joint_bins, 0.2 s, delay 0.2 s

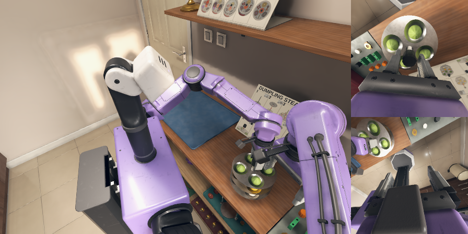R joints 152 54 67 112 0 -131 103, 369 -210 398, 0 0 -100, 0 -100 0, 94. L joints 116 11 71 90 89 93 -156, 463 -31 198, -1 -1 -100, 34 94 -1, 46. Torso joints 766. Base. Camera 70 -373 863, 17 73 -66, 94 -31 -10

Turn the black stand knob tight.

128 128 128 128 128 128 128 255 129 127 127 128 129 127 214 126 128 128 128 128
